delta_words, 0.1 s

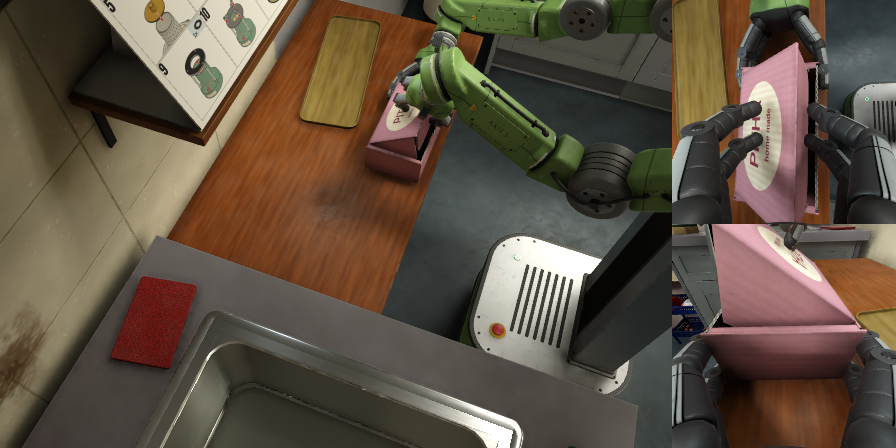R 188 982 916, -36 31 -88, -93 0 38, 117, tips 19 -68 147, 18 65 147, -18 65 148, -18 -65 148. L 180 895 836, 1 84 54, 90 22 -36, 44, tips 18 30 147, 18 -30 147, -18 -30 146, -18 29 146. Base. Camera 1831, 0 85 53, 100 0 0

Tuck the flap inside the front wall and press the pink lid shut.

R right 1 down 2 tipaway 0 close 11t499500500i500501500m500501500r500499500 L right 6 down 10 near 2 tipaway 2 tipleft 5 open 1t500500500i500500500m500505499r500491499 B500500500
